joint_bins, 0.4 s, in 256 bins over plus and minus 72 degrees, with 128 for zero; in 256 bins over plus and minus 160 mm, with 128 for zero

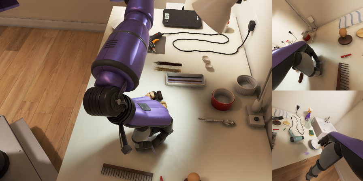R joints 100 9 -87 109 60 -98 97, 657 86 1011, 0 0 -100, 100 0 0, 168, tips 26 -19 216, 37 182 218, 7 183 219, -22 184 213, -49 181 180. L joints 80 61 -94 116 51 -106 137, 646 559 763, 0 0 -100, -16 -99 0, 0, tips 29 -69 195, 33 -94 198, 10 -76 124, -17 -70 111, -37 -69 100. Torso joints 406. Camera 1019 186 1614, -53 43 -73, 63 78 0

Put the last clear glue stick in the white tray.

128 128 128 128 128 128 128 255 128 128 128 128 128 128 128 128 128 128 128 128 128 128 128 130 128 130 128 130 126 126 0 128 128 128 127 128 128 129 127 122 128 127 123 128 126 124 128
